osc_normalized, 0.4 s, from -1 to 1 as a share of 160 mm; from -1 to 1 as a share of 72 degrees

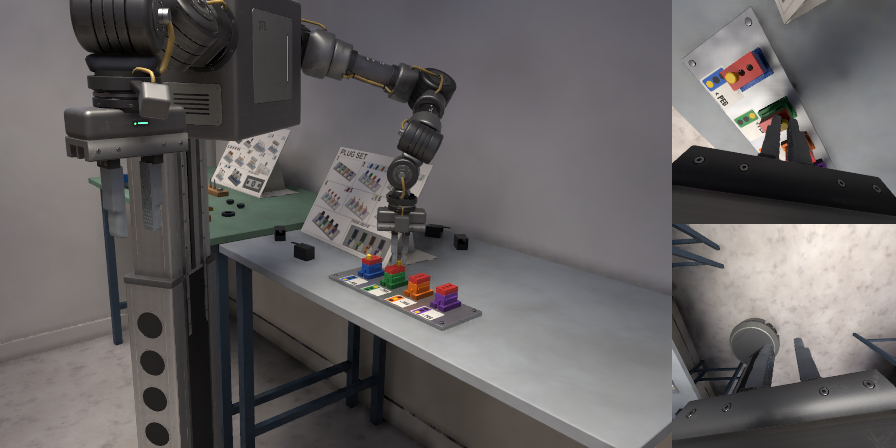R 202 -596 342, 0 1 -100, -44 -90 0, 28. L 379 177 74, 0 0 -100, 98 20 0, 11. Base. Camera 557 -1112 503, -24 93 -26, 97 26 2

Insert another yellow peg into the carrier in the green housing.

[0.000, 0.000, 0.000, 0.000, 0.000, 0.000, 0.48, 0.001, -0.002, -0.020, 0.000, 0.000, 0.000, 1.00, 0.000, 0.000, 0.000]
